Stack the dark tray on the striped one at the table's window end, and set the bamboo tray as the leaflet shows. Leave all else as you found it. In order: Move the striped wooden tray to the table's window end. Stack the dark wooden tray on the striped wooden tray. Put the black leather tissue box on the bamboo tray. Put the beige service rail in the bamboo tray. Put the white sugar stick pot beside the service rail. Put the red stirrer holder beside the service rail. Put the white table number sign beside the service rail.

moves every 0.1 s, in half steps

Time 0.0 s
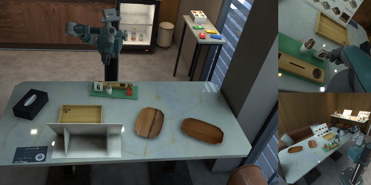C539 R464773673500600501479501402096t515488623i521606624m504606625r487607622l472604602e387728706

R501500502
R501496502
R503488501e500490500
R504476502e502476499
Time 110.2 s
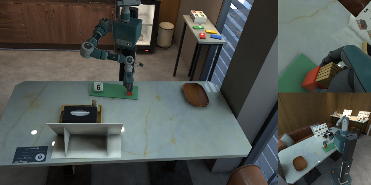C539 R508810633500600500510500400037t515519625i524571626m506572626r490540566l479539559e424743657

Rt502518496i499492498m499492497l501500497
Rt501519496i499489498m500490497r500500497l500500498
Rt501518496r500500497l500500498
Rr500500497l500500498
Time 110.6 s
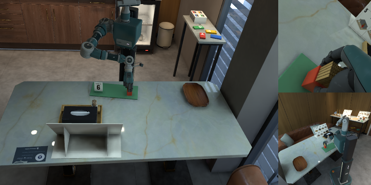C539 R508810633500600500510500400035t515521625i524571626m506571625r490540562l479540556e424743657

Rr500500497l501501498
R494492499500502500500
R483478492500508500500r500501497l500501498
R458470480499518498500
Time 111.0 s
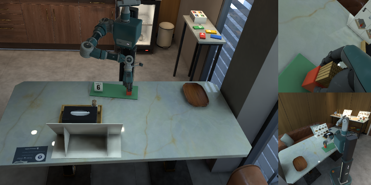C539 R507809633500600500508500400035t515521625i524571626m506571625r490540560l479540554e423742657

R426476465498532497500e452484517
R402484452496540498500r500501498l500501498e442486524
R394486448496544498500e439490528
R392488449496546498500e443496530
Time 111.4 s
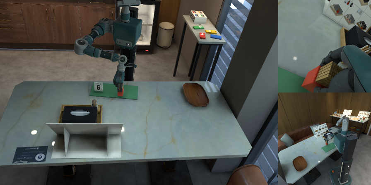C539 R488804623502600498480498402035t515521625i524571626m506571625r490541557l478542551e411739662

R392488449494546499500r499502499e448492530
R393488450494546499500e454492528
R394488448494546499500e462494525
R396488447494546499500e471498521
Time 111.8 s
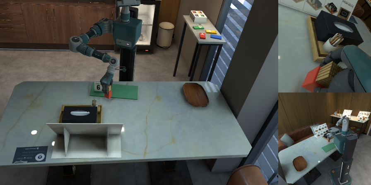C539 R464802611502600494448496414035t515521625i524571626m506571625r490543556l478542551e401738667

R394488448494546502500e478496517
R395488449494546502500e481498515
R395486449494546502500e488500510
R395488449496546501500e495496503
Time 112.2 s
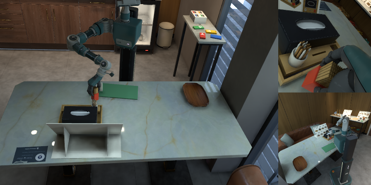C539 R441799599499599489423493437035t515521625i524571626m506571625r490543556l478542551e397738671

R397490448496546501500
R396490447495546503500
R397492448495546503500
R398498450495546503500
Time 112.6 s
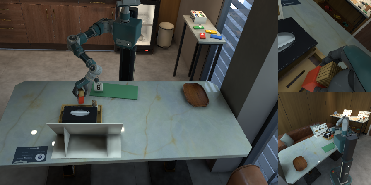C539 R418798587494599488406491467035t515521625i524571626m506571625r490543556l478542551e398738670

R400504451493544504500e537506473
R419512460495536503500
R449520474498522504500
R478520488499512503500
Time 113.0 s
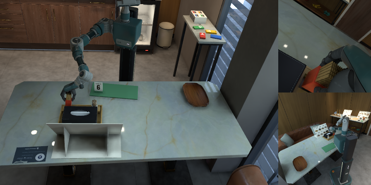C539 R400801578490599488401489493035t515521625i524571626m506571625r490543556l478542551e406740665

R495510496
R501500502498500501500
hold
hold
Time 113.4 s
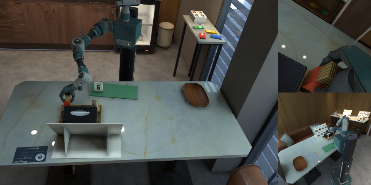C539 R399802578489599487401488495035t515521625i524571626m506571625r490543556l478542551e407741664

R504504502498498501500
R507508503497498502500
R505510504
R504508502
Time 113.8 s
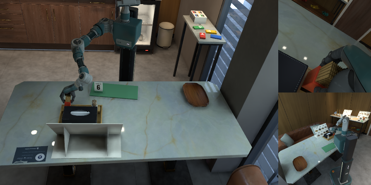C539 R400804578488598486401487494035t515521625i524571626m506571625r490543556l478542551e406742665

R503506505
R506502506
R507502507
R507502507
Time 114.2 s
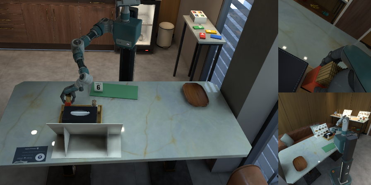C539 R400805579488598486401487494035t515521625i524571626m506571625r490543556l478542551e406742665

R505508504503500498500
R499512498506500494500
R495516492511498488500
R492514488516498485500
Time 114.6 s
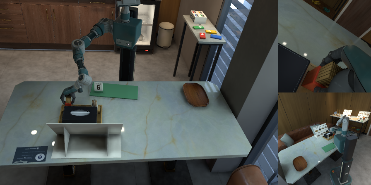C539 R400808578493599490401492493035t515521625i524571626m506571625r490543556l478542551e408743664

R495512492516500487500
R498510497509500492500
R500506500
R501502502502500499500
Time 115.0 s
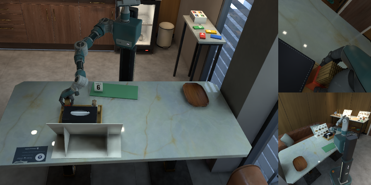C539 R399810577500600498400500493035t515521625i524571626m506571625r490543556l478542551e413744662

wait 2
Rt501514497i499492498m500493498
Rt500505499i500497499m500498499
Rt500499500i500501500m500501500
Rt500499500i500501500m500501500
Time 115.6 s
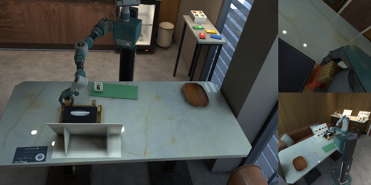C539 R399810577500600499400500493038t515519624i524572626m507572625r490543556l478542551e414744661

Rt500498500i500502500m500502500
Rt500498500i500502500m500502500
Rt500495500i500507500m500506500r500499501l500499501
Rt500494500i499508500m500508500r500499502
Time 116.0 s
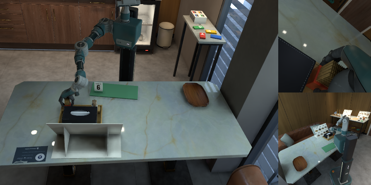C539 R399811577500600499400500493045t515516625i524577626m507576625r490542556l478541551e414745661

Rm500506500r500498506l501498505
Rr500499504l501499503
Rl501499506
Rr500498503
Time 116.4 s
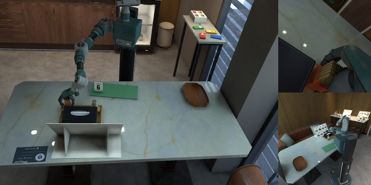C539 R399811577500600499400500493053t515512624i523581626m507581625r490541561l479540557e414744661

Rr500498503l500499504
Rr500499503l500500502
hold
Rr500501502
hold
R502494503
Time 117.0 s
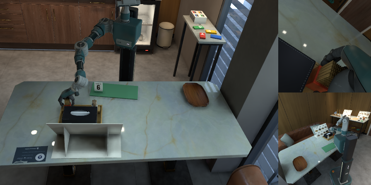C539 R399810577500600499400500493054t515512624i523581626m507581625r490540565l478539560e414744661

R502472503
R501448502
R504422502
R508412504500498500500e483452504
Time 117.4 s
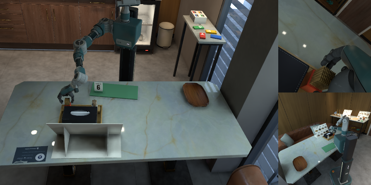C539 R398803577500600499400500493054t515512624i523581626m507581625r490540566l478539560e411740662

R520428523497484499500
R535456542496470501500
R546478559494460499500
R558488567492452498500
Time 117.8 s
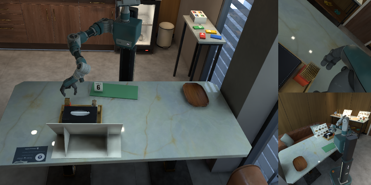C539 R405790584500600495403499474054t515512624i523581626m507581625r490540566l478539560e397734670

R566498574492446496500e428500569
R567502576492444496500e437496568
R566504574494444494500
R566504574495444492500
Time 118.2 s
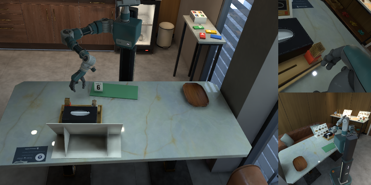C539 R418790600506599490421499439054t515512624i523581626m507581625r490540566l478539560e383733685

R566504574495442492500
R566504574495442492500
R566506574495444492500e467502562
R564506573496444491500e472500559
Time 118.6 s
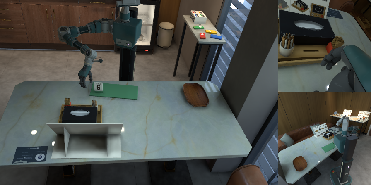C539 R431790616515598491452499412054t515512624i523581626m507581625r490540566l478539560e375734698

R563506571499444491500e477502553
R562510569499446491500e481504548
R555510558499454491500e486502538
R540512543500466493500
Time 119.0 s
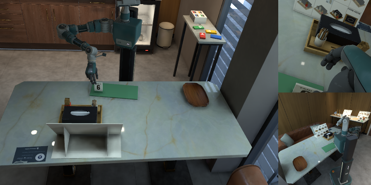C539 R444792630524597497488500401054t515512624i523581626m507581625r490540566l478539560e371735708

R523510523499480496500
R511506510
hold
hold
